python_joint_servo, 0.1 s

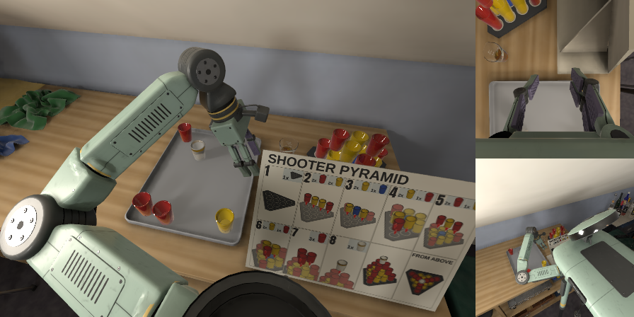R joints -79 82 65 121 66 97 45, 596 55 179, 3 -42 -91, -100 2 -4, 57. Torso joints 617. Base. Head 12 48. Camera 233 16 585, 66 14 -74, 21 -98 0
arm.servo_j([-1.380, 1.435, 1.127, 2.110, 1.154, 1.697, 0.785])
arm.gripper.move(0.057)
torso.move(0.617)
base.move(0.000, 0.000, 0.000)
head.move(0.210, 0.836)

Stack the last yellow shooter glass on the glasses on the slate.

arm.servo_j([-1.519, 1.404, 1.175, 2.211, 1.128, 1.701, 0.913])
